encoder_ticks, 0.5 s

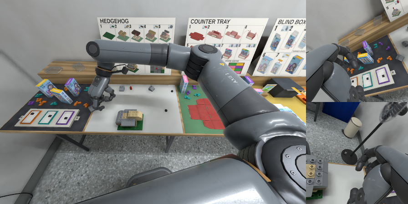R joints 89 28 -71 83 126 -75 -64, 474 124 109, -2 -1 -100, -68 74 1, 23, tips 17 19 107, 26 73 109, 6 44 75, -13 40 66. L joints 108 137 -78 139 105 -74 29, 399 386 304, 1 -1 -100, -100 -2 -1, 22, tips 18 -20 107, 26 -73 109, 6 -44 75, -13 -40 67. Torso joints 525. Head -14 51. Camera 124 -18 495, 61 -15 -77, -24 -97 0
3065,2370,1239,2992,3486,1194,1322,23,17,19,107,26,73,109,6,44,75,-13,40,66,3279,3606,1160,3634,3244,1203,2380,22,18,-20,107,26,-73,109,6,-44,75,-13,-40,67,525,1887,2624

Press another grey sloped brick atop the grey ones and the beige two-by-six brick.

3098,2144,1209,2691,3393,1334,1477,22,17,19,107,26,73,109,6,44,74,-13,40,67,3280,3606,1161,3634,3245,1203,2380,22,18,-20,107,26,-72,109,6,-44,74,-13,-40,67,525,1888,2624
